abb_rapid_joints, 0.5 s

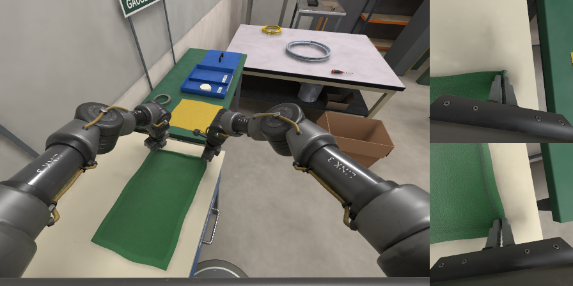R joints 77 -10 -126 44 -38 17 -98, 612 47 857, 8 30 -95, 97 -26 0, 6. L joints 77 8 -123 40 -58 -5 5, 679 291 857, 21 30 -93, 82 -58 1, 5. Torso joints 858. Base. Head 0 50. Camera 125 -1 1550, 64 0 -77, 0 -100 0
T_ROB_R: MoveAbsJ [77.0,-9.6,-125.9,44.2,-37.8,16.8,-98.0], vmax, fine, tool0;
T_ROB_R: g_MoveTo 5.8;
T_ROB_L: MoveAbsJ [76.7,8.2,-122.9,40.0,-58.1,-5.1,5.4], vmax, fine, tool0;
T_ROB_L: g_MoveTo 5.3;
Set_torso [858.0];
Set_base [0.0,0.0,0.0];
Set_head [-0.1,50.0];

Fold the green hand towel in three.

T_ROB_R: MoveAbsJ [77.7,-9.2,-125.4,46.4,-38.7,15.9,-97.2], vmax, fine, tool0;
T_ROB_R: g_MoveTo 0.9;
T_ROB_L: MoveAbsJ [77.3,9.9,-121.4,43.1,-59.1,-6.7,6.3], vmax, fine, tool0;
T_ROB_L: g_MoveTo 6.6;
Set_base [-0.1,0.0,0.0];
